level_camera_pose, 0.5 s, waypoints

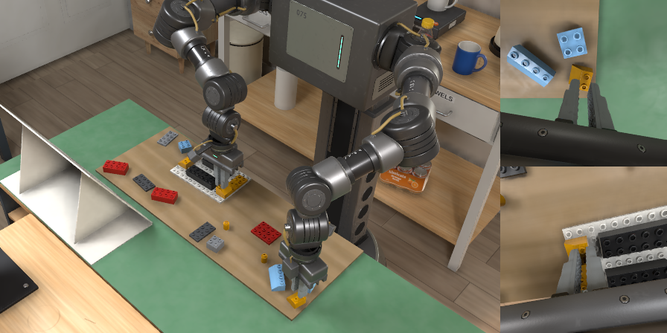R -45 1119 1199, 0 100 0, -77 0 64, 9. L 141 1112 847, 0 100 0, 56 0 -83, 13. Base. Camera 1172, 2 66 75, 100 -3 0
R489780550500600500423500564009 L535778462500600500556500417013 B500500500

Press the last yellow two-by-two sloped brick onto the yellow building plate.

R489780550500600500423500564024 L536783461
